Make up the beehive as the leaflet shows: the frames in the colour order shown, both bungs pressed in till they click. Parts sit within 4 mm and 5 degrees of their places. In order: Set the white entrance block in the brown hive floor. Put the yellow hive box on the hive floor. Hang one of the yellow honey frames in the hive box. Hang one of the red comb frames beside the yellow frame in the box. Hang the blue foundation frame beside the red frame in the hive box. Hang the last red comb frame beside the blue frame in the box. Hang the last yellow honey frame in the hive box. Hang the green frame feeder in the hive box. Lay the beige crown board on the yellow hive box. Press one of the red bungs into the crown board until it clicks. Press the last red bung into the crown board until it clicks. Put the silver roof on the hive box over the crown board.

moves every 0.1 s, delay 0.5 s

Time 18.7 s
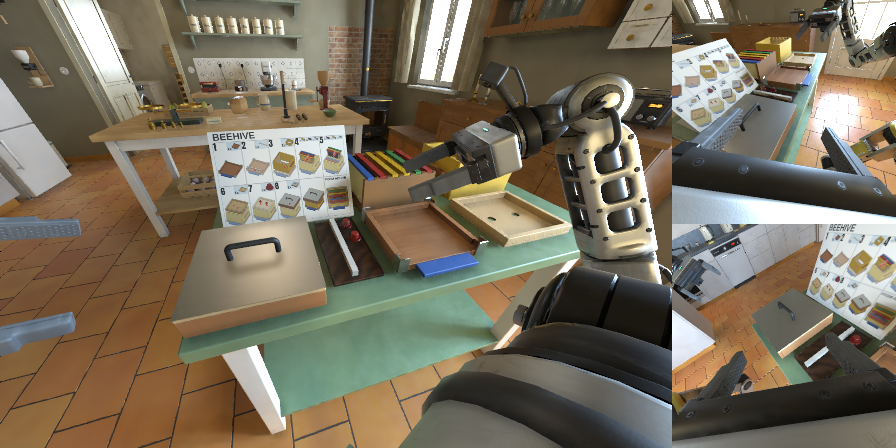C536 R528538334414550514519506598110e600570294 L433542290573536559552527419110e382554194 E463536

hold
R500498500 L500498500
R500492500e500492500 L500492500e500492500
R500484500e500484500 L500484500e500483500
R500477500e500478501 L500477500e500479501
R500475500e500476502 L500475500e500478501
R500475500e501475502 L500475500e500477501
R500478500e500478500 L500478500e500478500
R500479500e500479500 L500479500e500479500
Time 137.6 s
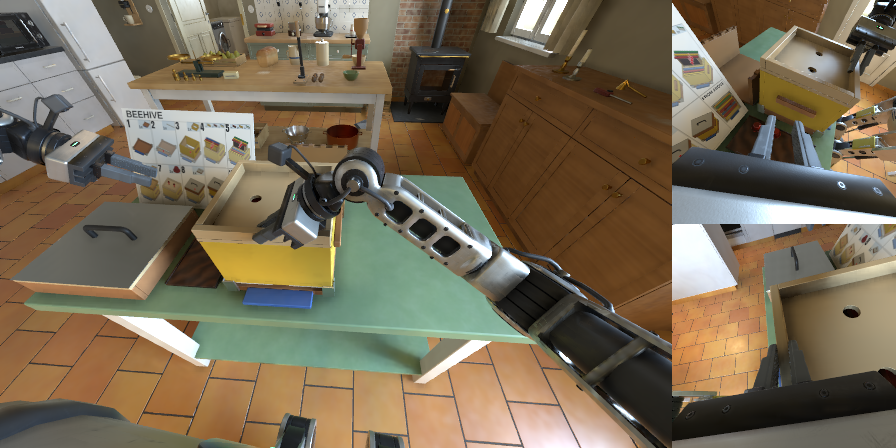C546 R464576317422562506506498600015e566572284 L402569352582554516519500402024e380545275 E509546

R500490500 L512523513499486501500
R501480500 L513527514499484502507
R505476500e499491506 L513529514498482502500
R511476501 L513530514498482502507
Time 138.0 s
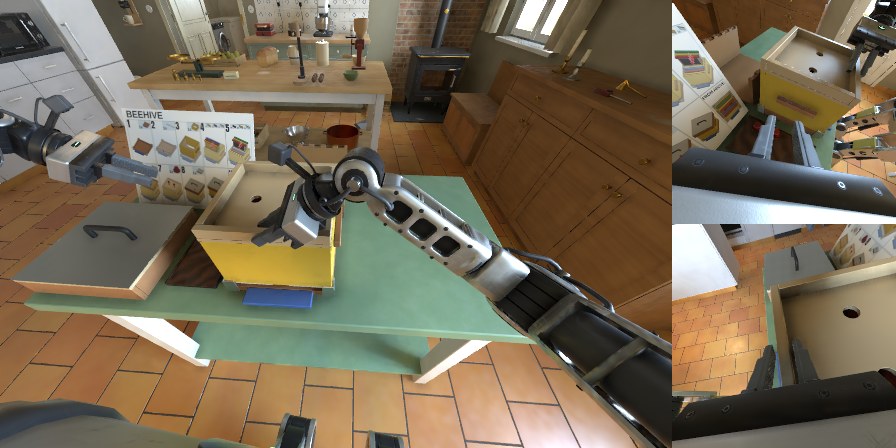C546 R464576317422562506506498600028e566572284 L402570352582554517521500402024e380545275 E509546

R524482503500502501500 L513530513499482502500
R537488505500504501500 L513530513499482502503
R546494505500505502500 L513529513498482503500
R550499505500506502500 L513528514498483503500
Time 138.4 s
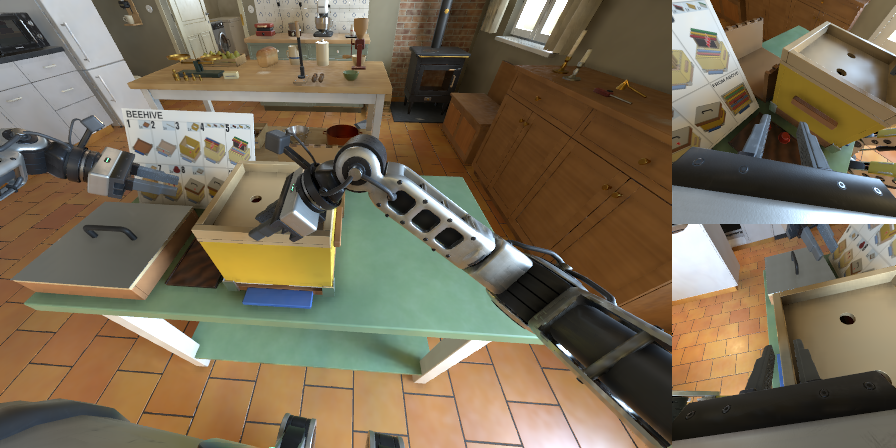C546 R465571317422562506506498600028e566570285 L408580358575557533541499409037e378546269 E509546

R551503506500506502500 L513528514498483502500
R551505506500506502500 L512528514498482502500
R550506506499506502500e533508472 L511527513498482503500
R550506506499507502500 L510525511498484503500
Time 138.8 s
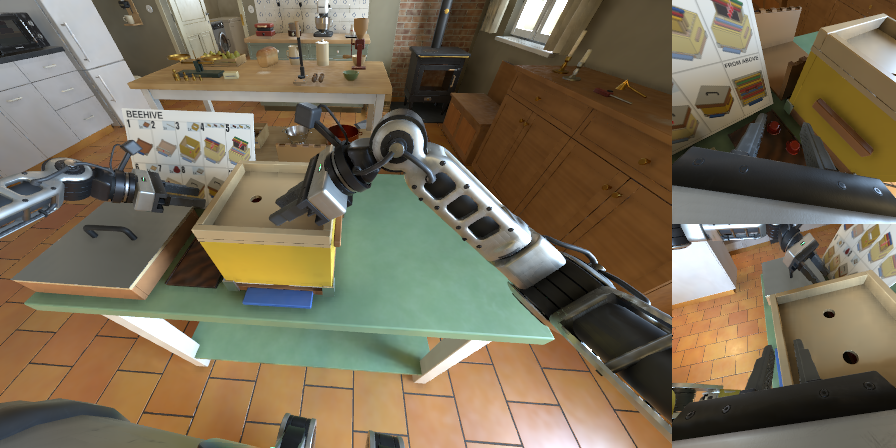C546 R477563319421561510510498599028e572568285 L414593364562560551564498424047e376547265 E509546

R550506506500507502500 L507520507499489501500
R550506505500506502500 L502515503500494501500
R545505505500505502500 L499509500
R538504505500504502500 L499504500
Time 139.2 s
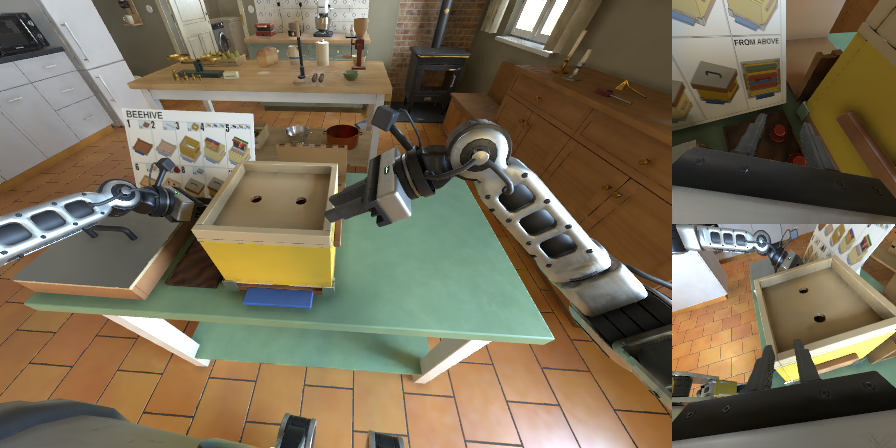C546 R500565321421558518520498598028e590570275 L419606370545564563582498443047e378550267 E509546

R528504504
R519503502500501500500
R509501501
hold
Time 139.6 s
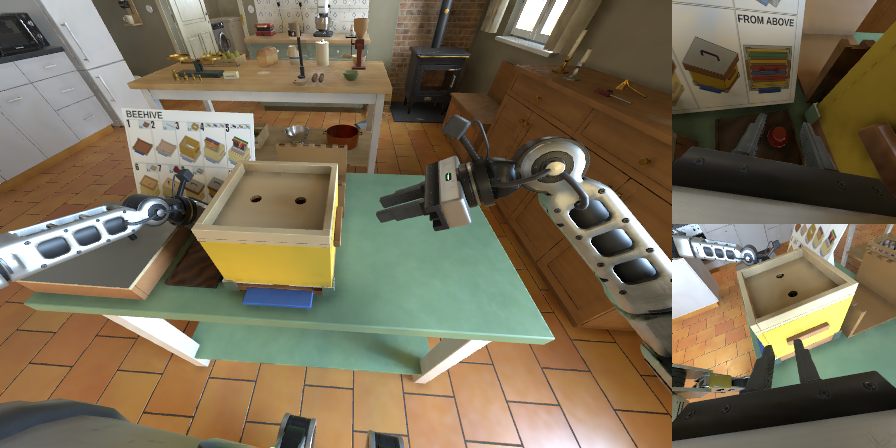C546 R522567324421556525530499595028e603572262 L422614372534566567589500455047e380554271 E509546

hold
hold
hold
L500505500
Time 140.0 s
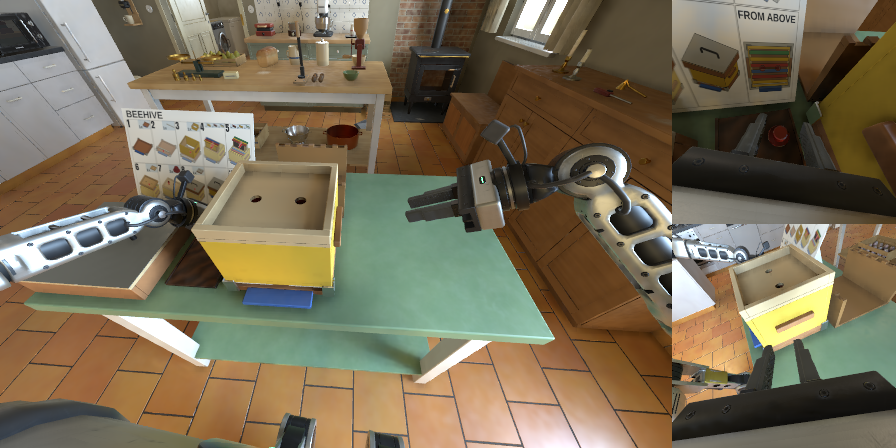C546 R533568325421554528533499594028e609571254 L421614372534566567589500455047e381554271 E509546

L499511500
L500516500
L500515500
L500509500
L500503500
hold
